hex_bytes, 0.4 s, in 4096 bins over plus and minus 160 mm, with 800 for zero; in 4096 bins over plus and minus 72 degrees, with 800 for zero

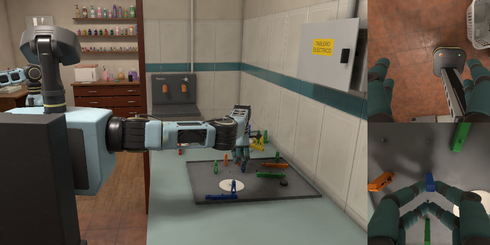R 242 522 1169, 0 100 -1, 12 -1 -99, 5, tips 19 -8 130, 19 13 131, -19 5 127, -19 -5 127. L -628 356 1210, 0 100 0, 100 0 -10, 112, tips 19 66 131, 19 -66 131, -19 -66 131, -19 66 131. Base. Camera 582, 0 28 96, 100 1 0

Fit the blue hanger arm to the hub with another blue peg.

8008016BF7FC80C81CFFF800800800800800800800800800800800800800800800800800800000800800800800800800800800800800800800800800800
